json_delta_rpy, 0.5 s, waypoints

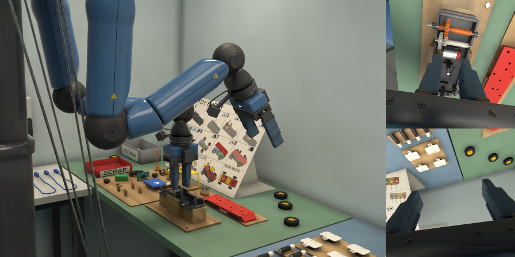R 439 -282 294, 50 -7 -86, 14 99 0, 94. L 388 16 89, 0 0 -100, 100 0 0, 30. Base. Camera -414 -1189 595, 56 80 -23, 82 -57 2

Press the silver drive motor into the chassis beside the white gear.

{"right": {"position": {"x": 0.0, "y": 0.1, "z": 0.0}}, "left": {"position": {"x": -1.1, "y": 11.0, "z": -0.1}, "rotation": {"roll": 0.0, "pitch": 0.0, "yaw": -0.5}, "grip": 0.09}, "base": {"forward": -0.4, "left": 0.6, "turn_left": 0.0}}
